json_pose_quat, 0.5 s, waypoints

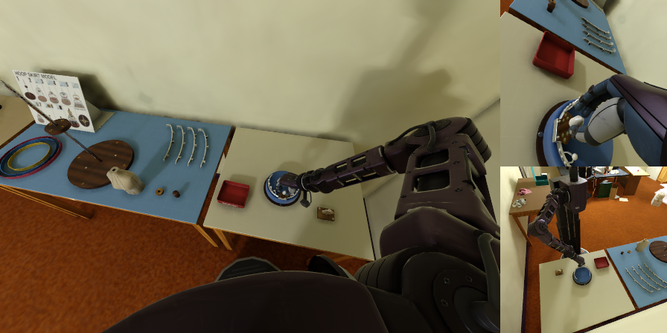R 401 -204 115, 0 2 -100, 74 67 1, 19, tips 12 23 104, 20 56 105, 5 55 105, -8 34 56, -18 33 50. Base. Head -10 56. Camera 121 -15 753, 55 -9 -83, -17 -99 0
{"arm": {"position": [0.401, -0.204, 0.115], "rotation": [0.003, -0.407, -0.913, -0.007], "gripper": 0.019, "thumb": [0.012, 0.023, 0.104], "index": [0.020, 0.056, 0.105], "middle": [0.005, 0.055, 0.105], "ring": [-0.008, 0.034, 0.056], "little": [-0.018, 0.033, 0.050]}, "base": [0.000, 0.000, 0.000], "head": [-0.173, 0.977]}

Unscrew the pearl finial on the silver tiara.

{"arm": {"position": [0.399, -0.207, 0.114], "rotation": [0.002, -0.825, -0.566, -0.001], "middle": [0.005, 0.054, 0.105], "little": [-0.018, 0.033, 0.049]}, "head": [-0.173, 0.975]}
